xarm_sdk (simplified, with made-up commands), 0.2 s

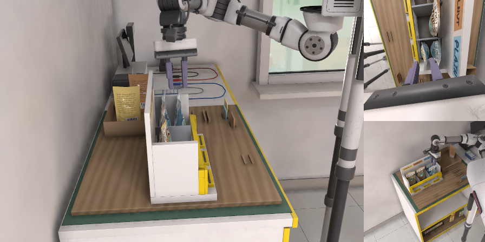R 590 360 210, -9 14 -99, 87 49 -1, 27. Base. Camera 231 1289 527, 32 -86 -40, -94 -34 -3
arm.set_servo_cartesian([589.7, 360.0, 210.0, -179.3, -9.7, 119.5])
arm.set_gripper_position(210)
base.move(0.0, 0.0, 0.0)

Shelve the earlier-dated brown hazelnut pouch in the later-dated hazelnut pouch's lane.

arm.set_servo_cartesian([616.8, 322.5, 222.9, -176.0, -6.3, 131.1])
arm.set_gripper_position(234)
base.move(-0.2, 0.1, 0.0)
